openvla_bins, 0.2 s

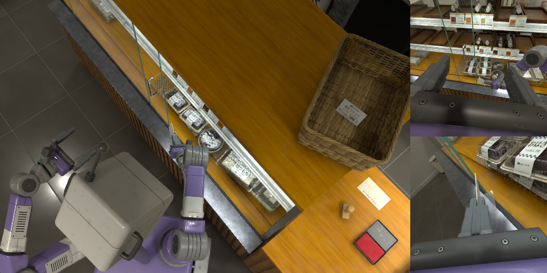R -153 6 1950, -35 -66 66, 91 -6 42, 0. L -414 19 1324, 61 -57 56, 71 71 -5, 94. Camera 1922, 3 -37 -93

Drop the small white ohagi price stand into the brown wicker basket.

128 126 123 128 128 128 0 128 126 124 128 128 128 255
